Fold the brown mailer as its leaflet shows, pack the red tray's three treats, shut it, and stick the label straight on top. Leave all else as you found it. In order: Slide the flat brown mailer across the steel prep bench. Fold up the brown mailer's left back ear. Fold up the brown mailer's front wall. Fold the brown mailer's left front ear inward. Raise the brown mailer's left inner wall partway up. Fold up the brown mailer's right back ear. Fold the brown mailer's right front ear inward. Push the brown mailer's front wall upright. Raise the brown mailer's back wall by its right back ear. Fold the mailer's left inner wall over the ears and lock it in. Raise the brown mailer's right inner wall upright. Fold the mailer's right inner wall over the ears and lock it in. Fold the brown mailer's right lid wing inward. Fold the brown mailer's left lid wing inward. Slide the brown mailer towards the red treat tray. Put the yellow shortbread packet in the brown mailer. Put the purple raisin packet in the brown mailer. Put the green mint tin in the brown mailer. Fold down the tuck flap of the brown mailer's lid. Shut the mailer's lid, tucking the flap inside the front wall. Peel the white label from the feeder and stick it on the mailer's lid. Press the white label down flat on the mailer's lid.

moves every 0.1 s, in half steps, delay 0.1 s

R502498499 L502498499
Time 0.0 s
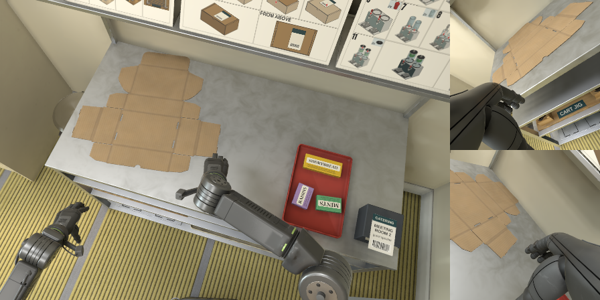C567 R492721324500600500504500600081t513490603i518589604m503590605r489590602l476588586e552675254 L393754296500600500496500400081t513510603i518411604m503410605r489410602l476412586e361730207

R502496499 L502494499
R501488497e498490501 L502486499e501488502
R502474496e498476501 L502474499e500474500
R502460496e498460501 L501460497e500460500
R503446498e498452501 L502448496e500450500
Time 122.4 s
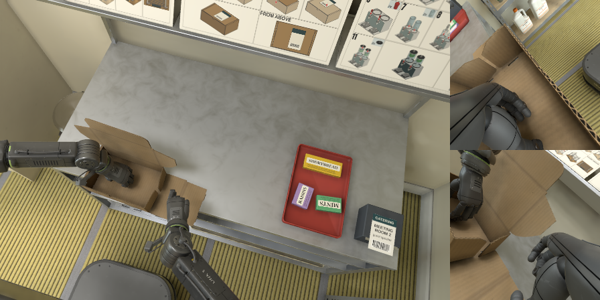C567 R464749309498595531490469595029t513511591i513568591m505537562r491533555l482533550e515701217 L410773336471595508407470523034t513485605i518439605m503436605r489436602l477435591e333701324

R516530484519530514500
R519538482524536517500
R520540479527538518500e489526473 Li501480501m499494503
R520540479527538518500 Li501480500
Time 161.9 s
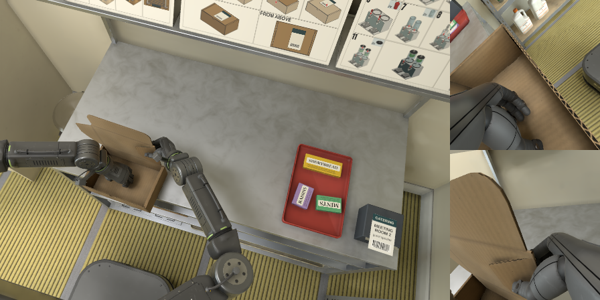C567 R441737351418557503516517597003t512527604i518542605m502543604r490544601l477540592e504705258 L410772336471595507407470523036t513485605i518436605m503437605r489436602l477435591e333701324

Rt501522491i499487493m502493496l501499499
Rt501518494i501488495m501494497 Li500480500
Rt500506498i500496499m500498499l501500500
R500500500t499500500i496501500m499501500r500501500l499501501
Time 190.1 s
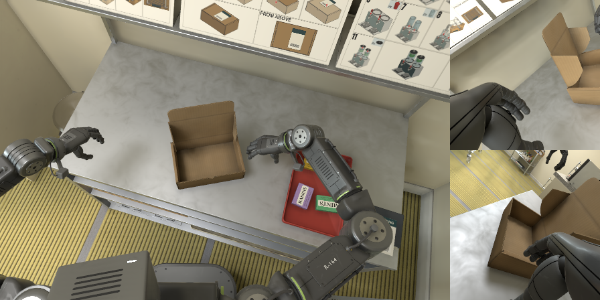C567 R534745348497600498403498522075t513496605i518583606m503583605r490583603l477583588e582689278 L407720344523597507453517413040t513487604i518435605m503434606r489434603l477432592e338681263

R562494502499550503500
R562498502499550503500
R563498503497550502500
R563500503497552502500
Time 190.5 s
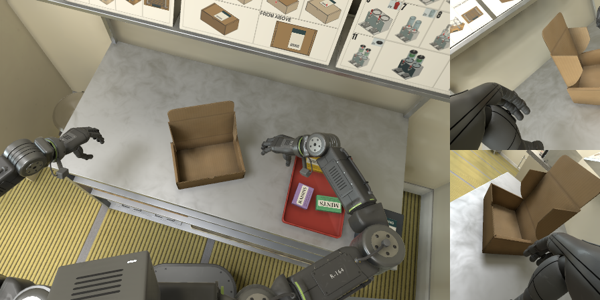C567 R544744349495600498413497549075t513496605i518583606m503583605r490583603l477583588e586688270 L407720344523597507453517413040t513487604i518435605m503434606r489434603l477432592e338681263

R563500503497552502500
R563502503498552501500
R563502503498552501500
R563502503498552501500
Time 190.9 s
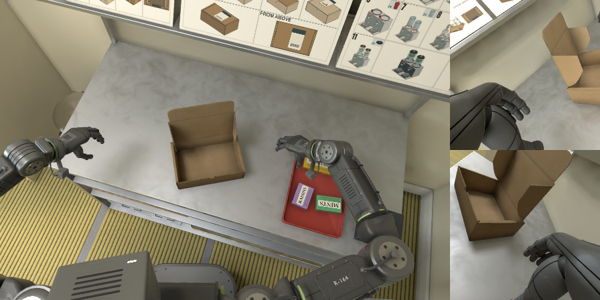C567 R555744350493600497431497573075t513496605i518583606m503583605r490583603l477583588e589687264 L407720344523597507453517413040t513487604i518435605m503434606r489434603l477432592e338681263

R563502503499550503500
R563502503499550503500
R563502503499552503500
R561502504498552501500
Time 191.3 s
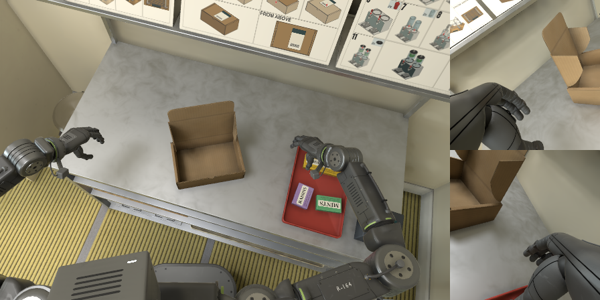C567 R565745351491600499455497589075t513496605i518583606m503583605r490583603l477583588e591686260 L407720344523597507453517413040t513487604i518435605m503434606r489434603l477432592e338681263

R561502504498552501500
R561500504498552501500
R563500503497552502500
R563500503497550502500
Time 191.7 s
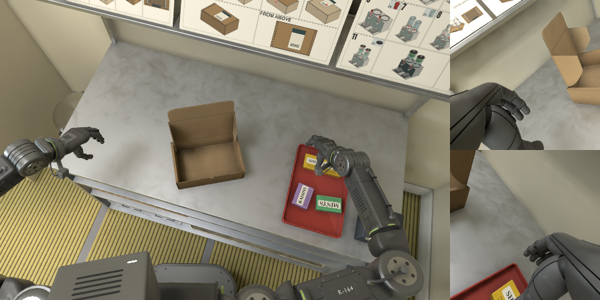C567 R575745352489599500483498599075t513496605i518583606m503583605r490583603l477583588e591685257 L407720344523597507453517413040t513487604i518435605m503434606r489434603l477432592e338681263

R563502503498550501500
R563502503498552501500
R558502504498550501500
R540500502500536500500
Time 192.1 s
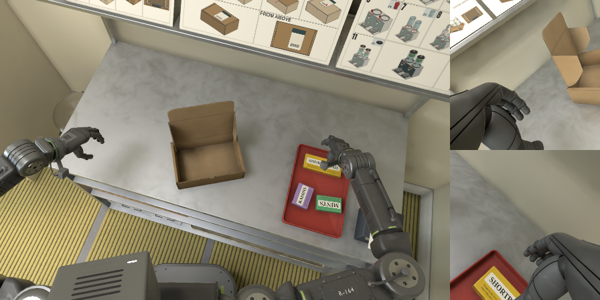C567 R586746353488599502512500599075t513496605i518583606m503583605r490583603l477583588e592685256 L407720344523597507453517413040t513487604i518435605m503434606r489434603l477432592e338681263

R522498500500520500500
hold
hold
hold
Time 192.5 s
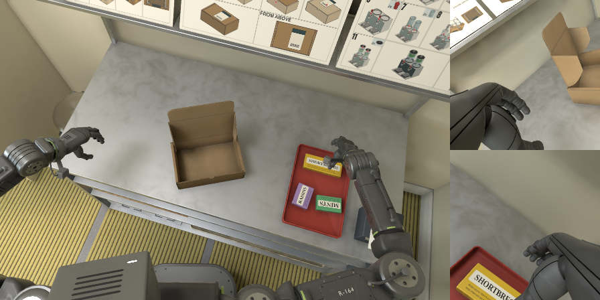C567 R591746353488599503528500596075t513496605i518583606m503583605r490583603l477583588e592685256 L407720344523597507453517413040t513487604i518435605m503434606r489434603l477432592e338681263

hold
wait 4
R499534498r500498500l500498501e498502511
R497570499t500505501i500499500m500498500
R498600501t500501500r500499500l500499500
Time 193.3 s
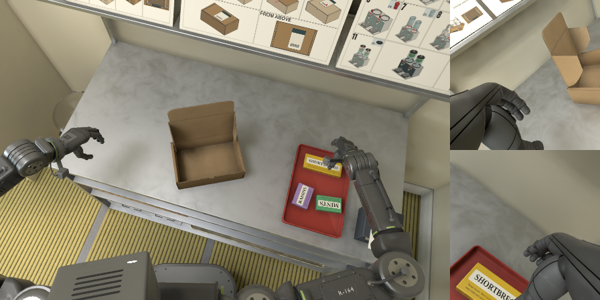C567 R591749353488599503528500596075t513496605i518583606m503583605r490582603l477583589e591685256 L407720344523597507453517413040t513487604i518435605m503434606r489434603l477432592e338681263

R498606501500502500500t500503500m500499500l500499500
R499592498t500509501i500496501m500498500
R499572498t500499500i500501500m500499500
R498558497t500504500i500498500m500497500
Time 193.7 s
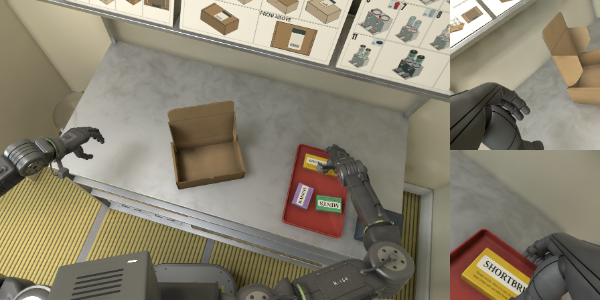C567 R591765354488599503529501596065t513502606i517580606m503580605r490582603l477581589e590689261 L407720344523597507453517413040t513487604i518435605m503434606r489434603l477432592e338681263

R501548497t500496499i500502499m500501500
R499534498t500499500i500501500m500499500
Rt500496499i500500499m500501500
hold
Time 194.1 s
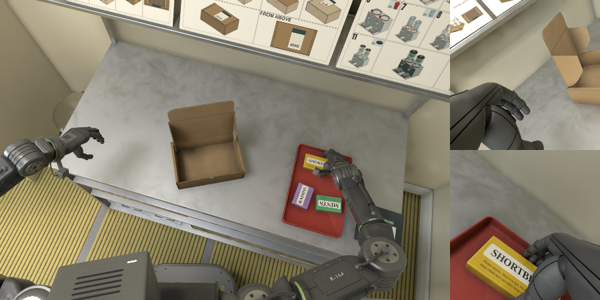C567 R591773353488599503529500596069t513500605i518582606m503580605r490582603l477581589e588692264 L407720344523597507453517413040t513487604i518435605m503434606r489434603l477432592e338681263

Rt500500499i500500499m500497500r500499500l500489503
Rt500504500i500496500m500495500r500496500l500487503
Rt500505500i500494500l500489502
Rt500505500i500494500m500495500r500496500l500494500
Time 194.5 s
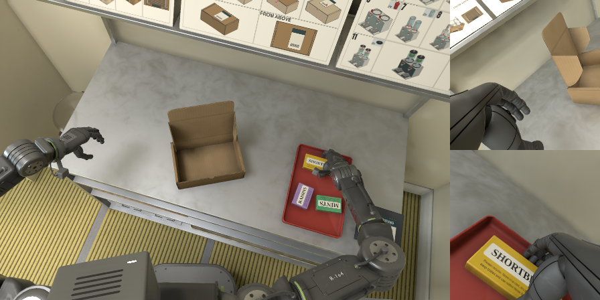C567 R591773354488599503529500596064t513501605i518578605m503577605r490579603l477570592e588693264 L407720344523597507453517413040t513487604i518435605m503434606r489434603l477432592e338681263

Rt500505500i500495500m500495500r500496500l500495500
Rt500502500i500494500m500495500r500496500l500499500
Rt499499500i500494500m500495500r500496500
Ri500495500m500495500r500496500
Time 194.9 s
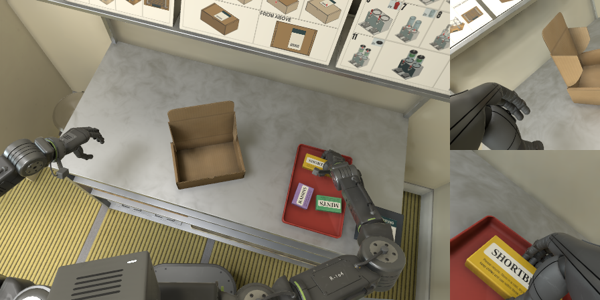C567 R590773354488599503529500596054t513504604i517571605m503571605r490574603l476567592e588693264 L407720344523597507453517413040t513487604i518435605m503434606r489434603l477432592e338681263

Ri501500500m500495500r500496500
Ri500501500m500495500r500496500
Rm500498500r500495500
Rt500508500i500496500m500499500r500493500l500499500
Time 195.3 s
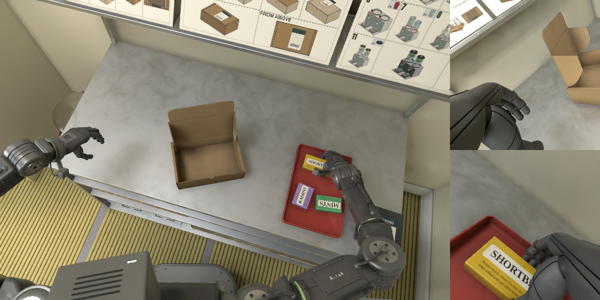C567 R591773354488599503529500596054t513502604i518570605m504567605r490569603l477567592e588693264 L407720344523597507453517413040t513487604i518435605m503434606r489434603l477432592e338681263

Rt501516500i500492500m500498500
Rt501521499i500490499m500496499r500497499
Rr500497499l500499500
Ri500490499m500494499
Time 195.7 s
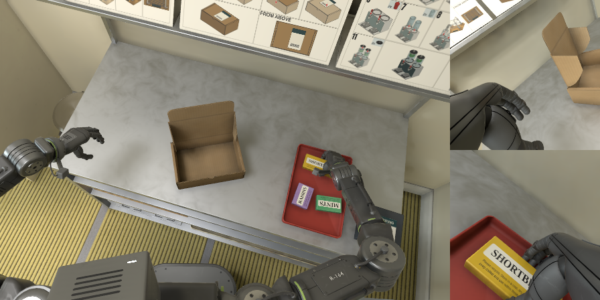C567 R591773354488599503529500596050t513505605i518567605m503567605r490566602l477566592e588693264 L407720344523597507453517413040t513487604i518435605m503434606r489434603l477432592e338681263

Rt500519498l500499500
Rl500499500
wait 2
R501468497500498500500
R501436497502496499500
R499398498504492499500
R495378496507488500500
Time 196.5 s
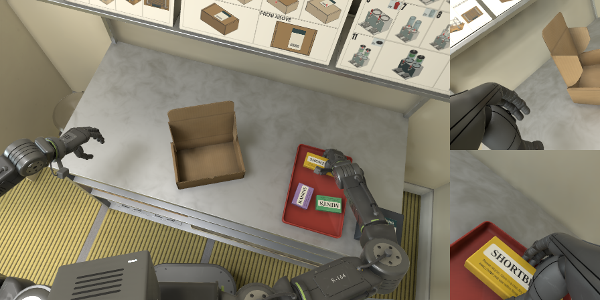C567 R591767354488599504528500596050t513505604i518567605m503567605r490566602l477565592e589691263 L407720345523597507453517413040t513487604i518435605m503434606r489434603l477432592e338681263

R475372495510482500500
R449382493512478499500
R414414488512476499500
R386448486511478498500t499519499l501498500
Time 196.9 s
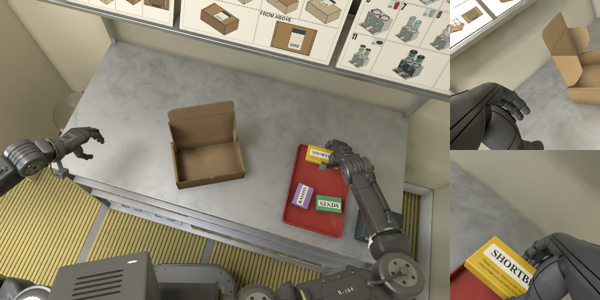C567 R586748353488599508518494598050t513505604i518567605m503567605r490566602l477565592e592686255 L407720344523597507453517413040t513487604i518435605m503434606r489434603l477432592e338681263

R368476484509480499500
R359490485510480500500
R356496484510480500500
R356498484510480500500e495504528
